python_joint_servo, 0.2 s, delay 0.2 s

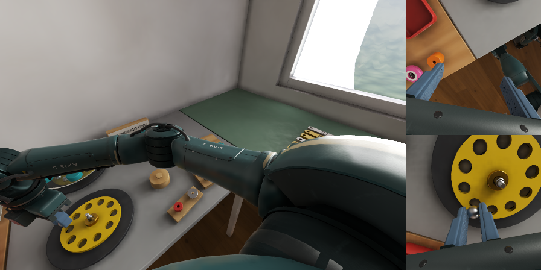R joints 77 -9 -80 61 -107 93 122, 475 110 63, 0 1 -100, -80 -59 -1, 18. L joints 111 69 -96 137 -75 94 -155, 300 240 185, 0 0 -100, -69 -72 1, 88. Torso joints 348. Base. Head -41 38. Camera 95 -56 489, 60 -52 -61, -65 -76 0
right.servo_j([1.344, -0.152, -1.404, 1.071, -1.866, 1.629, 2.128])
right.gripper.move(0.018)
left.servo_j([1.942, 1.203, -1.680, 2.393, -1.301, 1.633, -2.713])
left.gripper.move(0.088)
torso.move(0.348)
base.move(0.000, 0.000, 0.000)
head.move(-0.709, 0.658)

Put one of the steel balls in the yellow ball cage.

right.servo_j([1.313, -0.152, -1.426, 1.071, -1.884, 1.600, 2.133])
right.gripper.move(0.013)
